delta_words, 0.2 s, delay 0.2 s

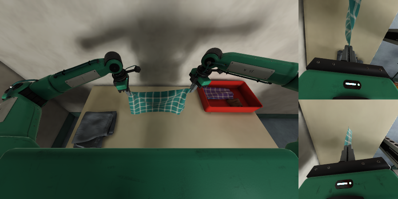R 258 469 404, -9 100 -3, 29 0 -96, 2. L -122 468 379, 15 99 0, 8 -1 -100, 2. Base. Head 0 54. Camera 817, 0 82 58, 100 0 0

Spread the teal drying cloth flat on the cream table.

R right 6 down 1 near 1 cw 1 close 1 L right 5 down 2 away 11 cw 2 tipleft 1 open 1 B500500500 E499500
